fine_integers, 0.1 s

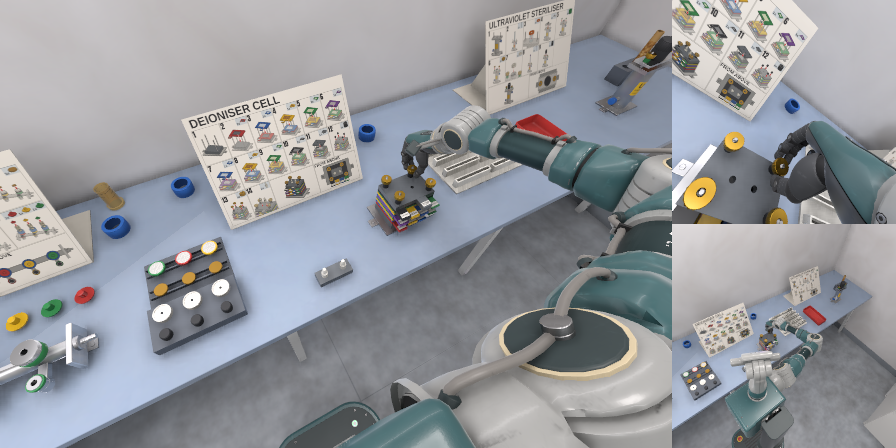R 547 -479 131, 0 -2 -100, 100 -8 1, 21, tips 15 26 125, 24 61 126, 6 62 125, -10 40 66, -21 39 59. Base. Head -27 55. Camera 117 -39 712, 51 -26 -82, -45 -89 0
54673,-47890,13137,22950,21249,-111,2069,1485,2564,12455,2399,6086,12614,635,6180,12528,-952,4039,6572,-2138,3920,5925,0,0,0,-4679,9605

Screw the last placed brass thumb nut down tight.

54586,-47913,13081,24913,18959,-129,1719,1542,2930,12422,2338,5879,12491,634,5810,12516,-955,4054,6574,-2123,3919,5929,11,-6,0,-4674,9604
